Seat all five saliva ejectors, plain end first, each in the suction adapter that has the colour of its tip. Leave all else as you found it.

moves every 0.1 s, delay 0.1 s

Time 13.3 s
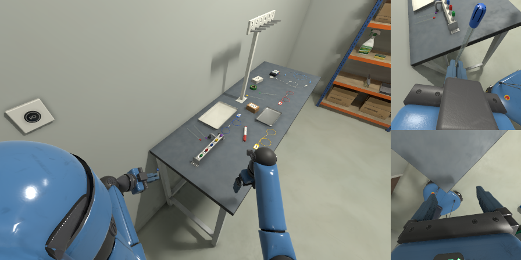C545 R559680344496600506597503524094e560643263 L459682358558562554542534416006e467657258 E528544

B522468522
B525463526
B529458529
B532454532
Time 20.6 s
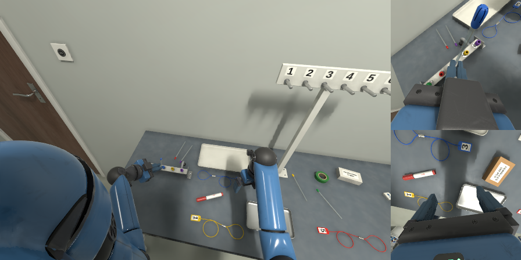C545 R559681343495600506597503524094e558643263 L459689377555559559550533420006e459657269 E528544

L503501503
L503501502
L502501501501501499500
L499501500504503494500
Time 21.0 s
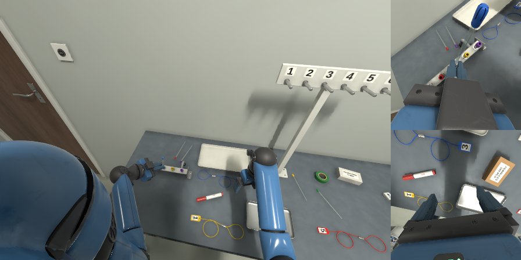C545 R559681343495600506597503524094e558643263 L461690378555559559550533420006e459657270 E528544

L497502499507505488500
L496504499508505486500
L495504499507505488500
L497503499504503493500
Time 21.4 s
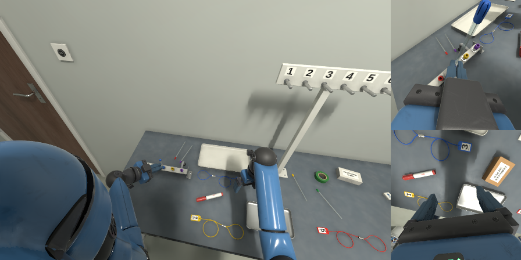C545 R559681343495600506597503524094e558643263 L459691377568542560550533420006e457657273 E528544

L499502500
hold
hold
L500501500499500501490
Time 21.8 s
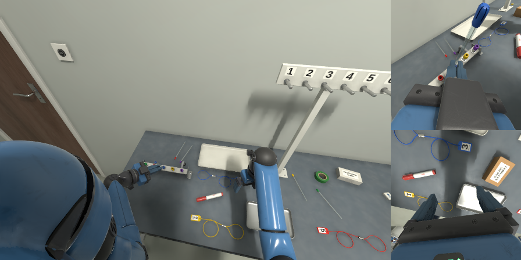C545 R559681344495600506597503524094e558643263 L459691377571538560550533420006e456656274 E528544

hold
L500502501
L500504501
L500505502
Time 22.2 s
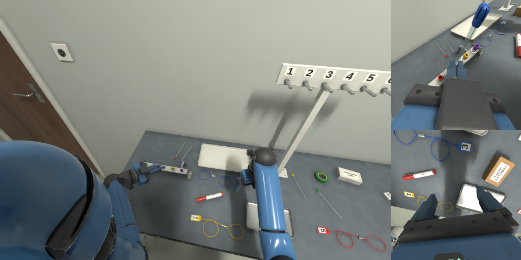C545 R559681344495600506597503524094e558643263 L459691377571538559550532419005e456656274 E528544

L500507503
L501507503
L500508504
L500509504
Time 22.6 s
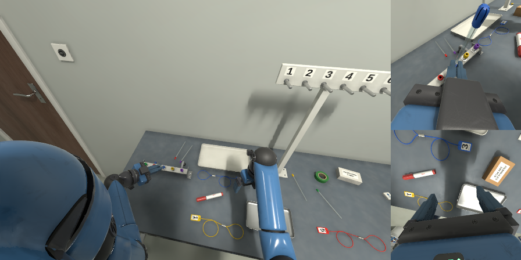C545 R559680344495600506597503524094e558643264 L459692378571537559550533420005e455656276 E528544

L499509503
L500506503
L502506504
L502506503
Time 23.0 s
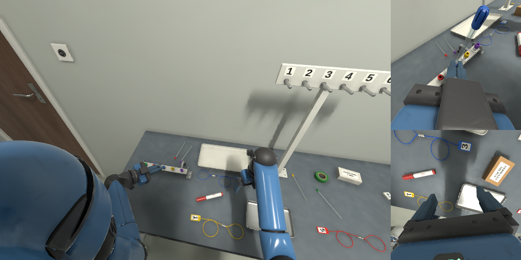C545 R558681344495600506597503524094e558643264 L458693379572537559550533420005e455656276 E528544

L502507502
hold
L501507502
hold
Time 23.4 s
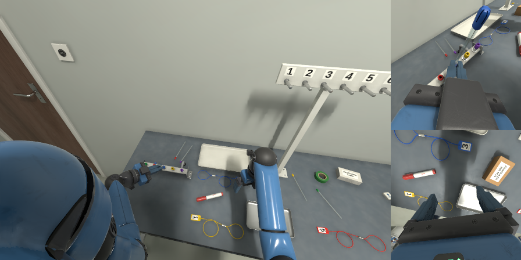C545 R559681344495600506597503524094e558643264 L459693379571537559550533420005e455656276 E528544

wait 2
L501503501
L500499499
hold
L501499499
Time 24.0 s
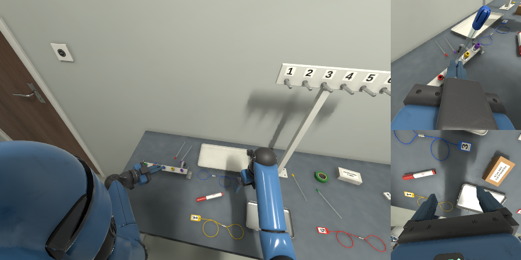C545 R559681343495600505597503524094e558643263 L459693378571539559550532420005e456656274 E528544

hold
hold
L500499499500500500514
hold
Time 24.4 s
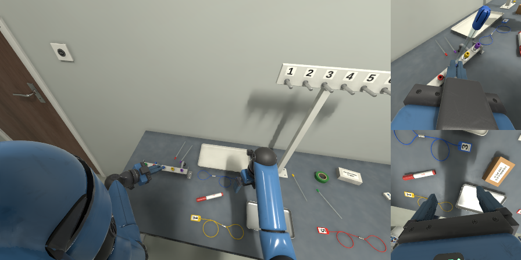C545 R559681343495600506597503524094e558643263 L459693378570539559550532420005e456656274 E528544

hold
hold
hold
hold
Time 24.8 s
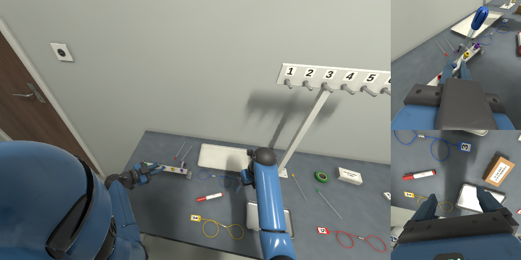C545 R559681343495600506597503524094e558643263 L459693378570539559550532420019e456656274 E528544

hold
hold
L495496495
L488492490499499499515
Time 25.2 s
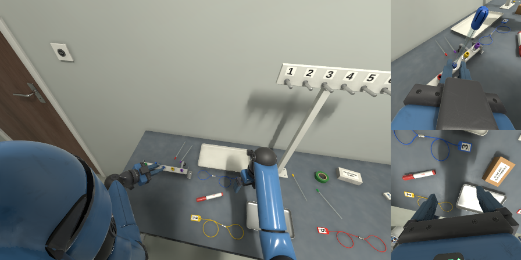C545 R559681343495600505597503524094e558643263 L458692377570539559550532420019e456656273 E528544

L480486488492496493500
L477481490484492487500
L485482500476488482500
L495486510471486477500
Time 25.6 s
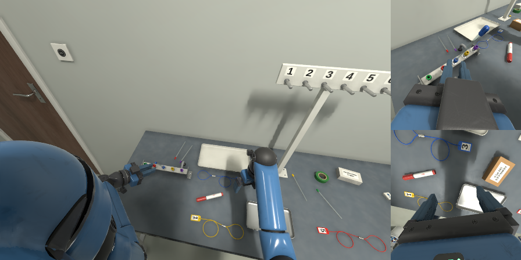C545 R559681344495600506597503524094e558643263 L450685374570540559563504422028e455656274 E528544

L502488517469484476500
L504490518468484476500
L506490518468483476500
L507490518467483477500
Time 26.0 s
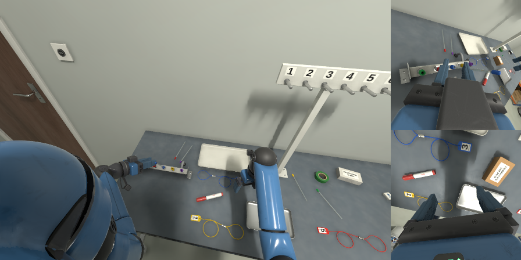C545 R559681343495600506597503524094e558643263 L451681381571542557570447451034e452655280 E528544

L509491519467483478500
L509493519468482478500
L511495519468481479500
L512497519467480480500
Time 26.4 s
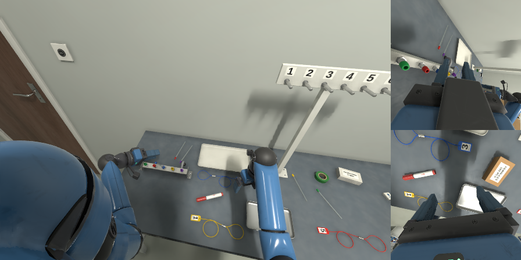C545 R559681343495600506597503524094e558643263 L456677390570546554552415504034e450654287 E528544

L512499518467479481500
L512501518467478482500
L513503518467477483500
L514505518468476484500
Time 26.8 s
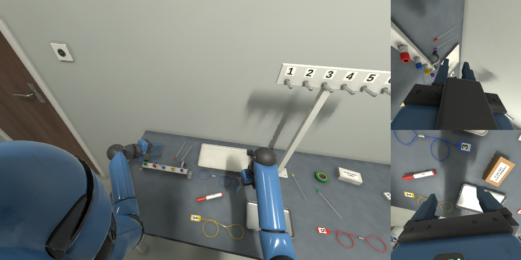C545 R559681343495600506597503524094e558643263 L461678398567554552518421559034e450652293 E528544

L514508518469474486500
L514510518470472488500
L513511518472471490500
L512511517474470491500
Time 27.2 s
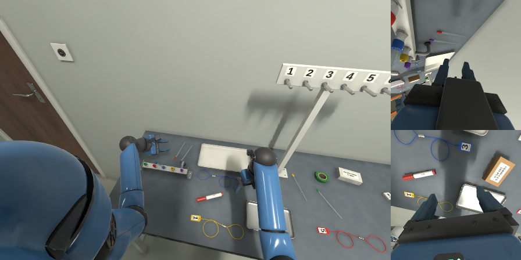C545 R559681343495600506597503524094e558643263 L467682406557565550474456586034e453650299 E528544

L512512517477468492500
L512512517479467493500
L512511517482466494500
L512508517486466495500
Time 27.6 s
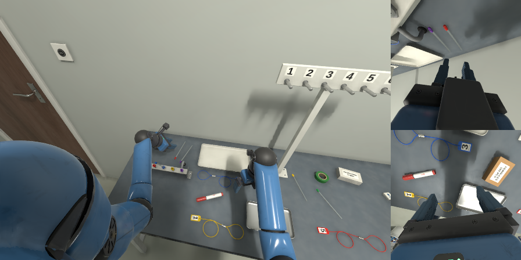C545 R559681343495600506597503524094e558643263 L473688414539577551431488571034e457648305 E528544

L511506514490470495500
L509502512494475496500
L506501508497482497500
L503500505498489498500
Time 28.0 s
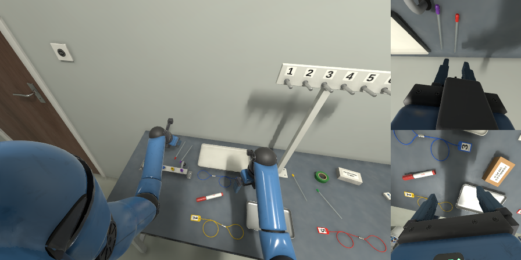C545 R559681343495600506597503524094e558643263 L476690420524580555409499541034e461646308 E528544

hold
L500500500500499500500
hold
hold
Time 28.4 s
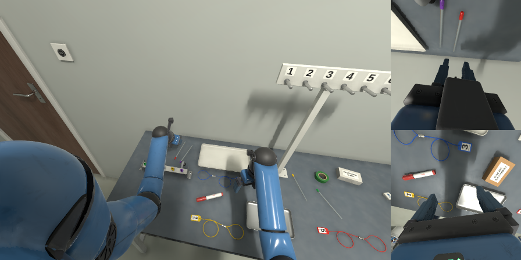C545 R559681343495600506597503524094e558643263 L477690420522581555407500537034e462646308 E528544

L502504504500500500497
L505511509
L510521518
L514530524
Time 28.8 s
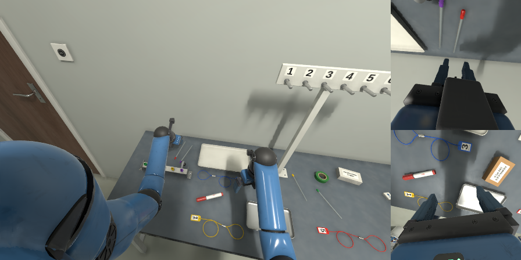C545 R559681344495600506597503524094e558643263 L479695425522581555407500537031e463643313 E528544

L514532524500501501497
L511531521
L507524514500500500497
L504516506
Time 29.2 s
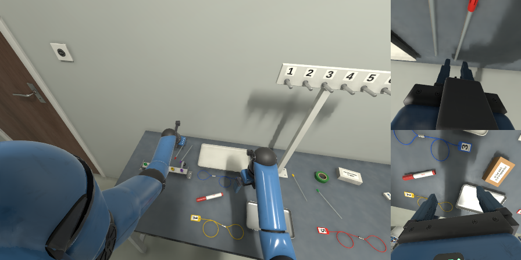C545 R559681343495600506597503524094e558643263 L484708433522581554407500538025e465633326 E528544

L501509501501500500497
L500505500
L500502500500500500497
L500500500
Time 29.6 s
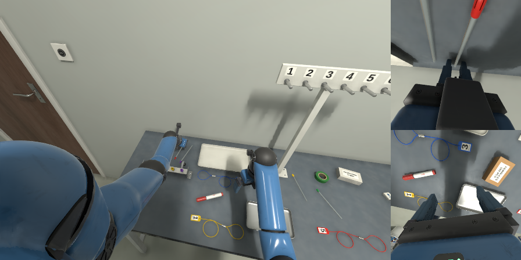C545 R559681343495600506597503524094e558643263 L484711434522581555408500538019e466630330 E528544

L500500500500500500497
hold
L500500500500500500497
hold
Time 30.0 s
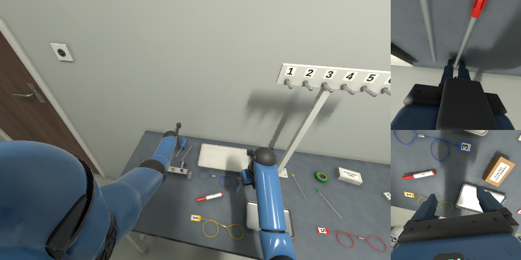C545 R559681343495600506597503524094e558643263 L484711434522581554408500538013e466630330 E528544

L500500500500500500497
hold
L500500499500500500497
hold
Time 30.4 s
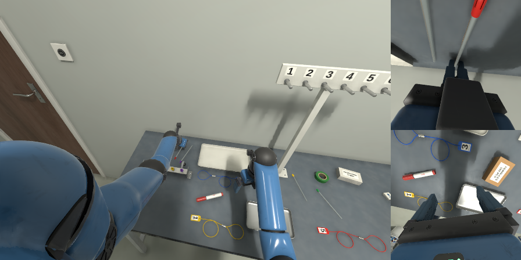C545 R559681343495600506597503524094e558643263 L484711434522581555408500538006e466630329 E528544

L500500500500500500497
hold
hold
L500500500500500500507
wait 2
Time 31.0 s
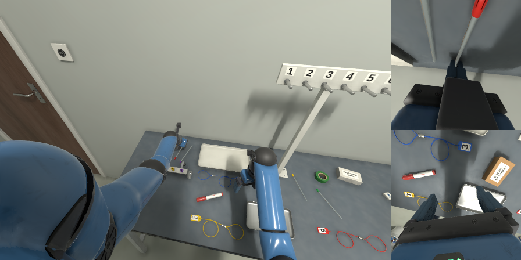C545 R559681343495600506597503524094e558643263 L484711434522581555408500538005e466630330 E528544

hold
hold
hold
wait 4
L500496500
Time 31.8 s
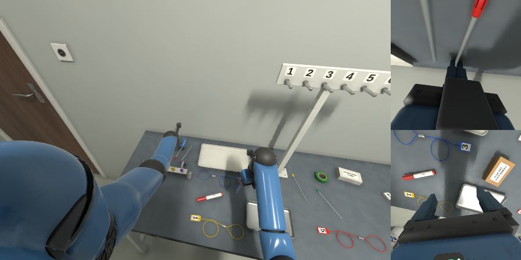C545 R559681343495600506597503524094e558643263 L484711434522581554408500538006e466630330 E528544

L500491501
L500482501501501501500
L498474500501503502500
L491470496503511505500
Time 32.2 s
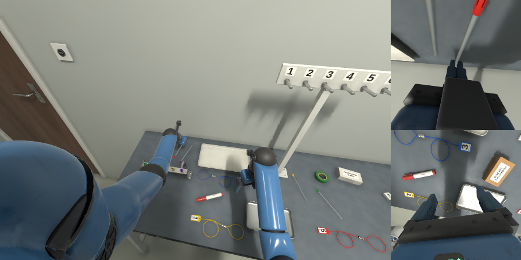C545 R559681343495600505597503524094e558643263 L484704434522581555408498540006e465634325 E528544

L483470494506521509500
L478477492508528513500
L476484492510532515500
L476489490512533515500
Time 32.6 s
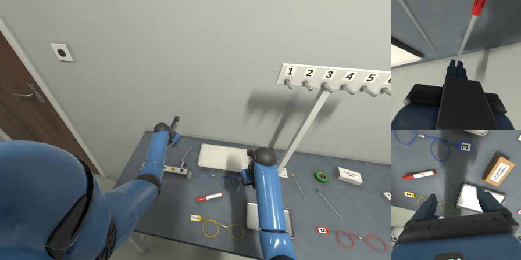C545 R559681343495600506597503524094e558643263 L475694431529579554433476570006e460639320 E528544

L476491489513533515500
L477492487514533516500
L478492486515532516500
L479493485516532516500
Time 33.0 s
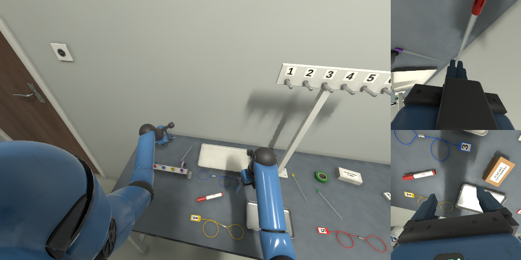C545 R559681343495600506597503524094e558643263 L465690425537575554481449584006e454642314 E528544

L480493484516532516500
L481494482517531516500
L482495481518530516500
L483496479518530517500
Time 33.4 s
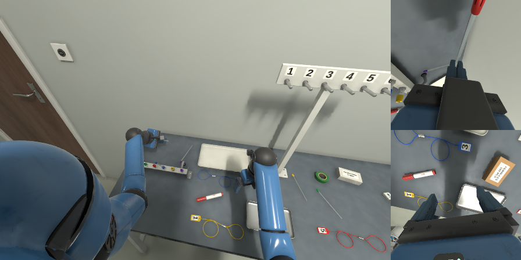C545 R559681343495600506597503524094e558643263 L457687417545571554532431565006e450645308 E528544

L484496478519530517500
L486497477519530516500
L487498476520529517500
L487498475520529517500
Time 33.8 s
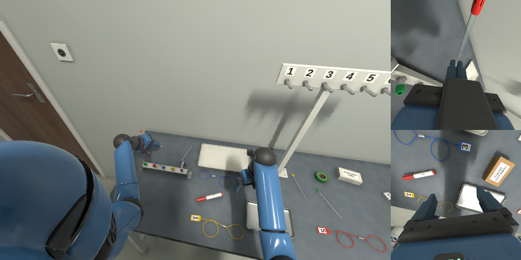C545 R559681343495600506597503524094e558643263 L450686407551568553570432520006e448648301 E528544

L489500473520529516500
L490500472521528516500
L491500471522528517500
L493501470522528517500
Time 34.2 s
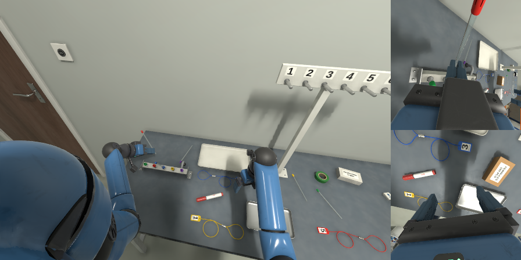C545 R559681343495600505597503524094e558643263 L445686395556565551583454467006e447651293 E528544

L494502470522528516500
L495502470522527516500
L496502470523527516500
L498502470524527516500
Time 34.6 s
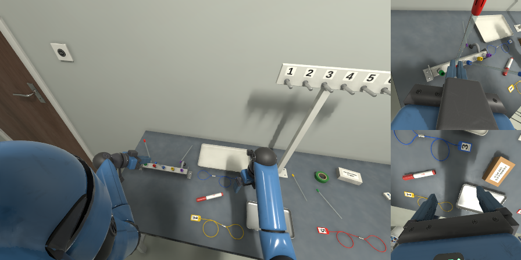C545 R559681343495600506597503524094e558643263 L443687382561562549567492426006e449654285 E528544

L499502472523526515500
L500502478522523514500
L502503486519520512500
L504505502513515508500
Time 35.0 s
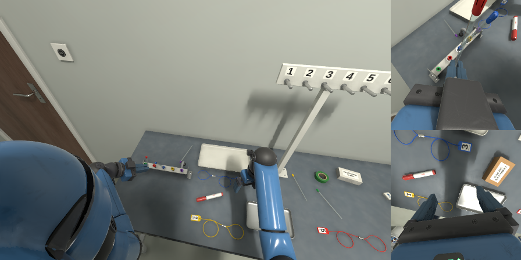C545 R559681344495600506597503524094e558643263 L443688372565560546535531411006e451655280 E528544

L505506515508509504500
L504504517
L503502513501500501500
L501501506
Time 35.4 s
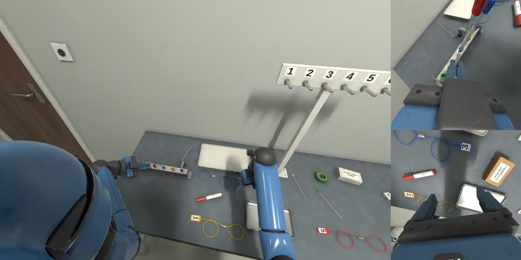C545 R559681343495600505597503524094e558643263 L445690378567559545526538411006e449654284 E528544

L500500501
hold
hold
L504501503
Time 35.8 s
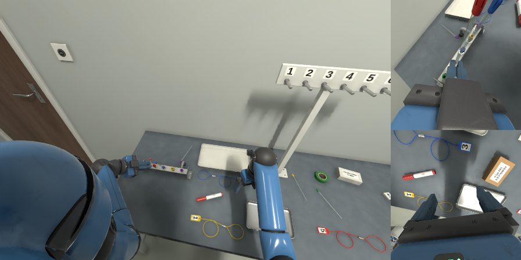C545 R559681343495600506597503524094e558643263 L445690379566559546526539412006e449654284 E528544

L508502506500501500500
L508502505
L505501502
L503501501
